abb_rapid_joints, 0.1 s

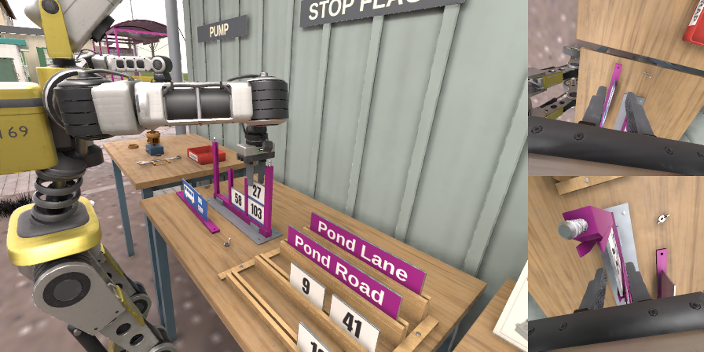R joints 94 31 -104 92 -87 78 -28, 470 -124 172, 0 0 -100, -100 2 0, 30. L joints 135 70 -124 120 106 -91 -46, 357 307 302, 0 0 -100, 100 -2 0, 30. Torso joints 435. Base. Camera -18 -779 493, 58 73 -35, 79 -61 3
T_ROB_R: MoveAbsJ [93.7,31.1,-104.1,92.4,-87.3,77.7,-28.2], vmax, fine, tool0;
T_ROB_R: g_MoveTo 29.9;
T_ROB_L: MoveAbsJ [134.6,70.5,-124.3,119.8,105.9,-90.5,-46.0], vmax, fine, tool0;
T_ROB_L: g_MoveTo 29.5;
Set_torso [435.5];
Set_base [0.0,0.0,0.0];

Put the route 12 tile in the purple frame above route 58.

T_ROB_R: MoveAbsJ [97.1,32.9,-102.2,96.7,-85.0,81.0,-26.0], vmax, fine, tool0;
T_ROB_L: MoveAbsJ [134.7,70.5,-124.3,119.8,105.9,-90.6,-46.0], vmax, fine, tool0;
